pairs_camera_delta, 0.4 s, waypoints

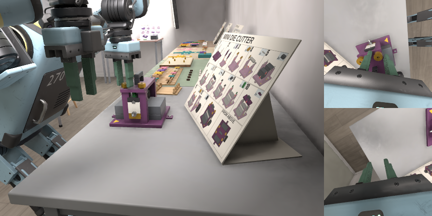R -153 -32 489, 4 94 33, 36 -32 87, 34. L -113 -78 756, 5 94 33, -75 -19 63, 34. Base. Camera 311, -4 -94 -33

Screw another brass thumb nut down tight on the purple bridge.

R: position x=+0 y=+0 z=+0 | L: position x=+0 y=+0 z=+0 rotation rx=+0.1 ry=+2.2 rz=+0.8 grip=-22
